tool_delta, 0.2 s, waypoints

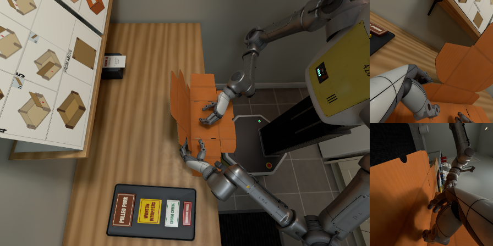R 122 793 334, -73 69 -1, -10 -12 -99, 52, tips 13 18 134, 28 86 136, 7 87 135, -11 87 131. L 61 750 181, 7 40 91, 97 -24 4, 45, tips 14 -22 134, 25 -84 136, 6 -84 135, -11 -97 131. Base. Camera 814, 3 94 34, 100 -3 0

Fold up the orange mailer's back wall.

R503500503501501499503t500498500i502502500m500500500r500500500 L500501500500500500498t499502500i500501500m500501500r500506500 B500500500
